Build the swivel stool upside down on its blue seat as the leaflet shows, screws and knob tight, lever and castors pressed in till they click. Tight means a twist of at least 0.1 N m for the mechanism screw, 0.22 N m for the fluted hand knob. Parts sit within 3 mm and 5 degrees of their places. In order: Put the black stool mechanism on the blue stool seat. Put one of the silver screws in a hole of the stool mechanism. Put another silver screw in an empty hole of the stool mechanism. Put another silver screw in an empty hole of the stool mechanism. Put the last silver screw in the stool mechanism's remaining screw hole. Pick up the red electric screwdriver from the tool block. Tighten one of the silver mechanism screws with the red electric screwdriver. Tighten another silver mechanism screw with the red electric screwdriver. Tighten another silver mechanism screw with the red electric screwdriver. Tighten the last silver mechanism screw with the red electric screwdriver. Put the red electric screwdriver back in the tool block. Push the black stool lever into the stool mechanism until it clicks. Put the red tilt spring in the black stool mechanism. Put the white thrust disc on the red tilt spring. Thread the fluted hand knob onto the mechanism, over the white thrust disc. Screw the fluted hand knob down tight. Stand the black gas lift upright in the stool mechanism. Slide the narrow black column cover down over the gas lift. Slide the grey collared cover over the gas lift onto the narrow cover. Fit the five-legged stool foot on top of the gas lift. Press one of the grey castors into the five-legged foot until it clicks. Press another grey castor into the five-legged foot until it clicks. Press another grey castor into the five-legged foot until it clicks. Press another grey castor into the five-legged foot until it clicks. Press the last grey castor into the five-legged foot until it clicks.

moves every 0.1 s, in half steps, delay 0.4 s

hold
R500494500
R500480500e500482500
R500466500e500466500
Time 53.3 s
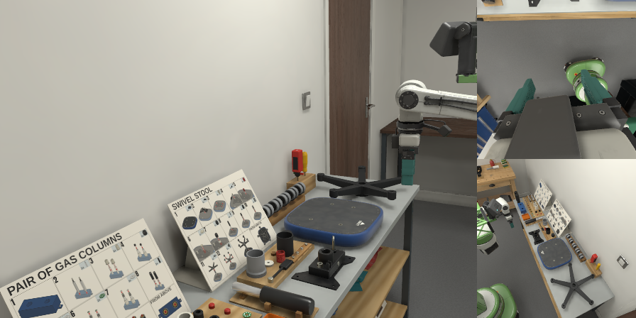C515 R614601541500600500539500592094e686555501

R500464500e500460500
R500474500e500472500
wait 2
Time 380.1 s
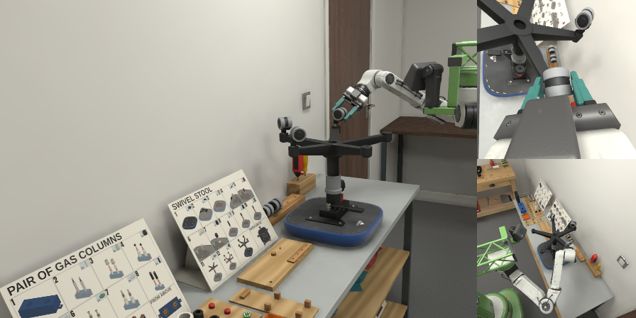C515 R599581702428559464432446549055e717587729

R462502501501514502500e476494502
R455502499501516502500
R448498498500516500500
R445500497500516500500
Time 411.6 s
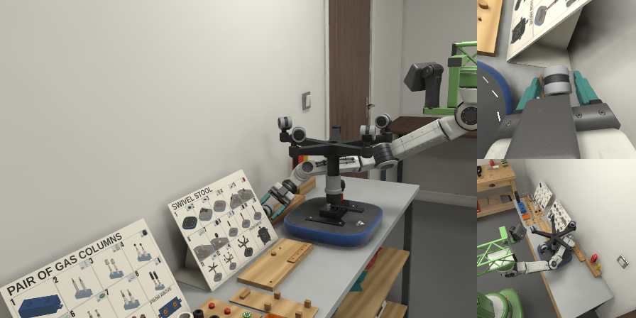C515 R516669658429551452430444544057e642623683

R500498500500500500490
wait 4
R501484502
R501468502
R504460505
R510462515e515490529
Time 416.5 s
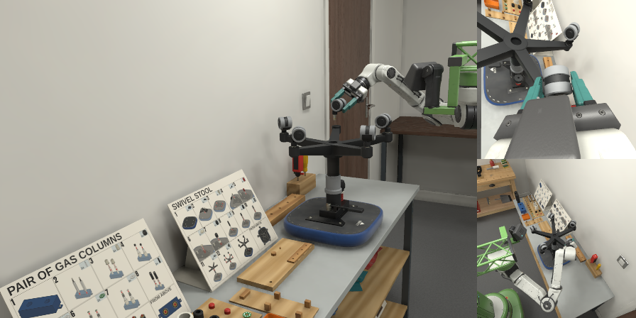C515 R599571701424553462436447555055e714589729

R504522502497502497500
R504524502496502498500
R501518502
R500516500
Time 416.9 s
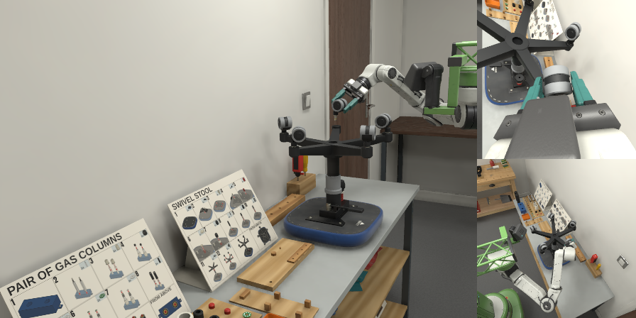C515 R599572701424553462436447555055e714590729

R500514500
R500514500
R500512500
R500514500
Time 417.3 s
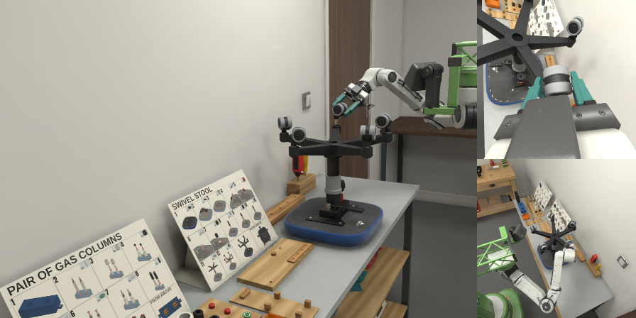C515 R600577702424553462436449557055e716593729

R500512500
R500508500
Re504492502
hold
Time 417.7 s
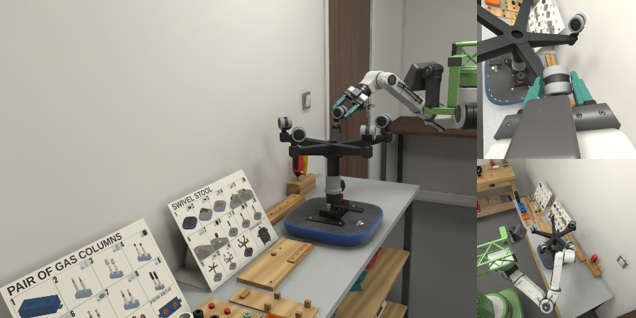C515 R599580702424553462436449557055e716596728

hold
hold
R500502500
R500506500
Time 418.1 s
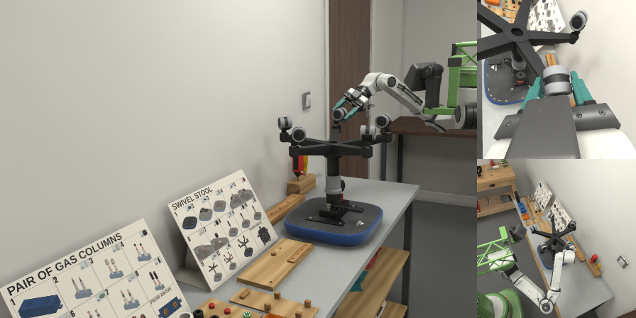C515 R599581702424553462436449557055e717596728

R499508498
R499508498
R500508503497500500500
R502508509494500500500
R503510513493500501500
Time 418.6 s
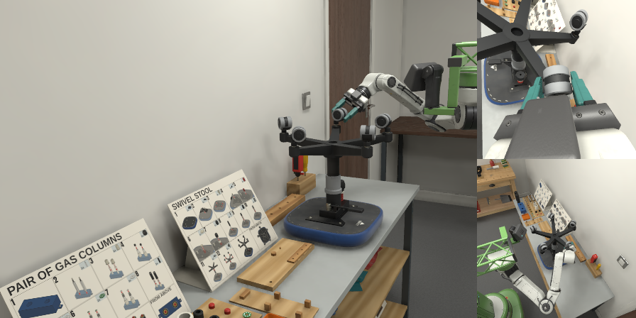C515 R599582702424553462436449557055e717596728

R502510511493500501500
R502510506
R501510504497500500500
R501514502
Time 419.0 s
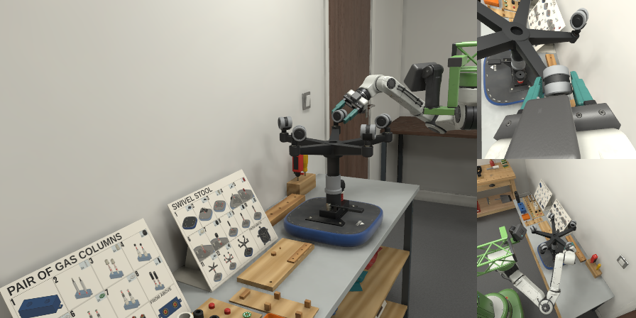C515 R599583703424552461436450558055e717599727

R501518502
R500520500
R499522498
R497520497497500497500
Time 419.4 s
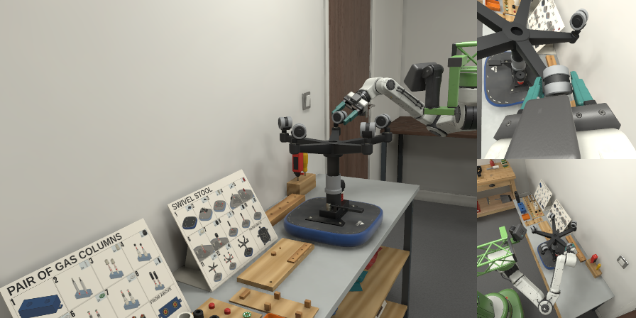C515 R600585704423549459437451560055e718602726

R497516497
R496506495
R496496493499500496500
R495488488502500496500
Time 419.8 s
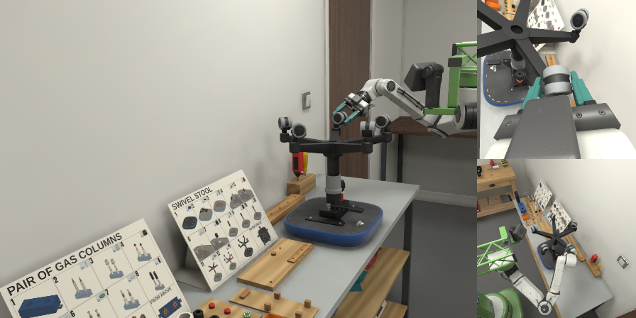C515 R600586705423549459437450560055e719603726

R495484485503500497500
R495484485504500499500
R497482484504500499500
R498480486
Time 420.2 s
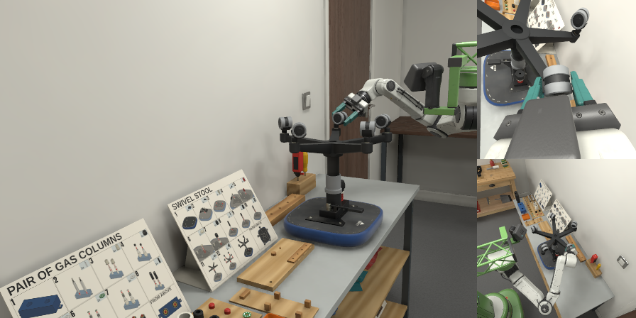C515 R600585704424551460436450559055e718601727

R499478490
R499484496e500482503
Re501488502
hold
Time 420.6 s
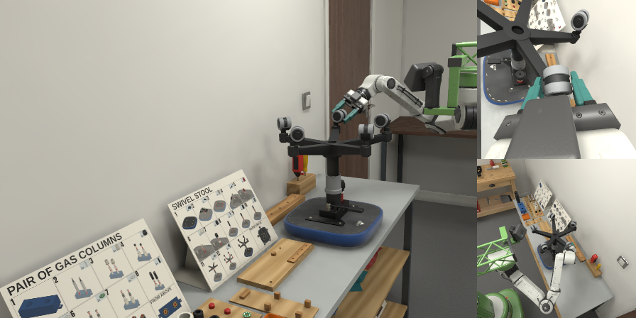C515 R599582701424553462436449557055e716597728

R503492503497502500500
hold
hold
hold
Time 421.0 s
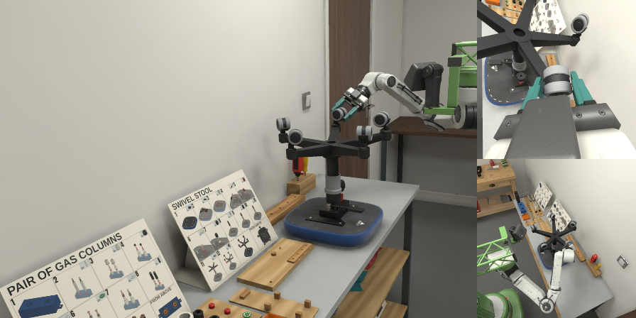C515 R599581700425553462435449556055e716595728

R502498506
R502504509
R503508510
R504510507500502500523
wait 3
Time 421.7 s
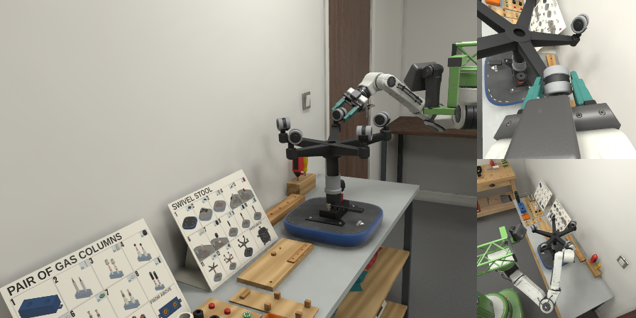C515 R599581701424553461435449557055e716596728

hold
R500500500
hold
hold
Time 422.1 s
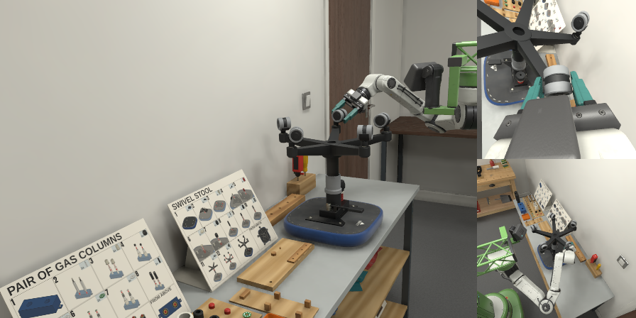C515 R599582701424553462436449557056e717597728

R503498500
R518488508
R534476518
R542470522
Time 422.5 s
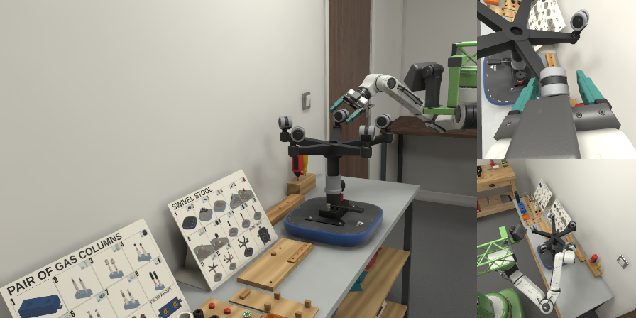C515 R599582702424553462436449557078e717597728

R542468522
R546464523
R551458525e536476498
R555450527e538466499
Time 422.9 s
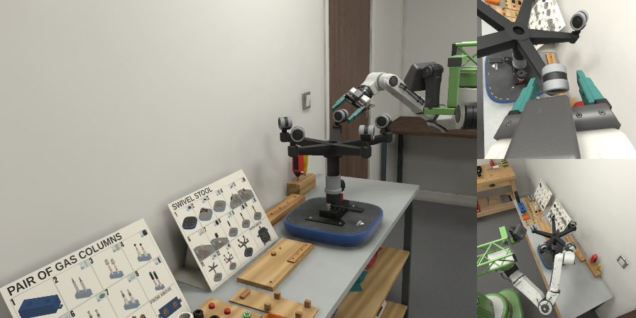C515 R604579704424553462436449557078e721596728

R553446525
R536464517
hold
R500498500
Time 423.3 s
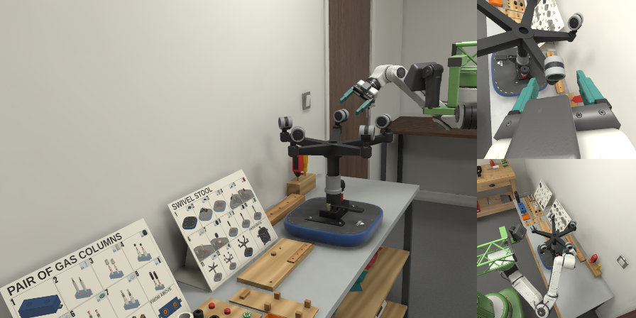C515 R614571709424553462436449557078e728591727

hold
hold
hold
hold
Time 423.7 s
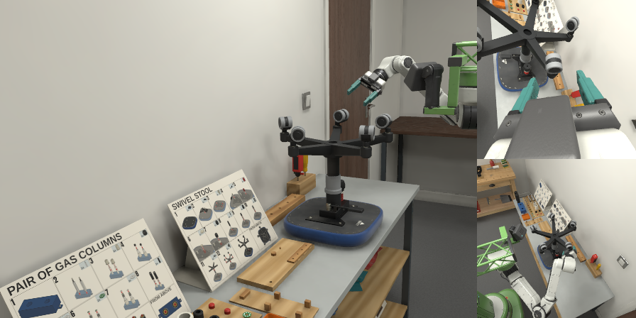C515 R620565712424553462436449557078e731589727

hold
hold
hold
hold
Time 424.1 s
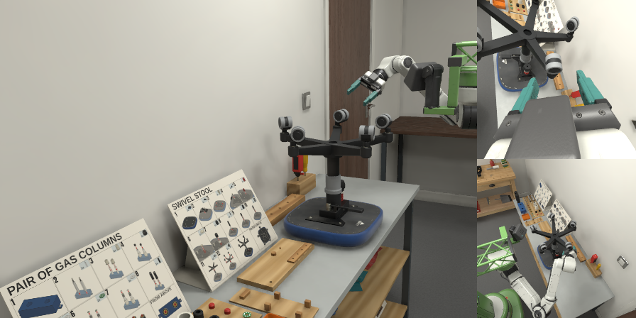C515 R620565712424553462436449557078e731588727

hold
hold
hold
hold
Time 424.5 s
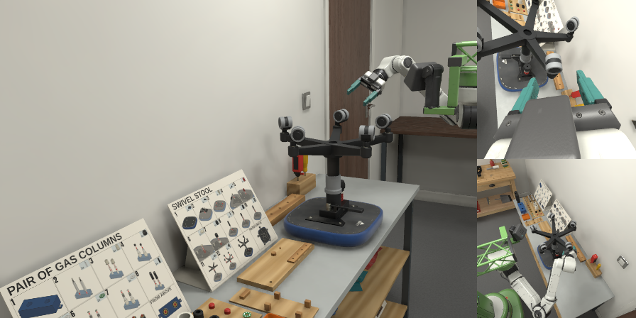C515 R620565712424553462436449557078e731588727

done
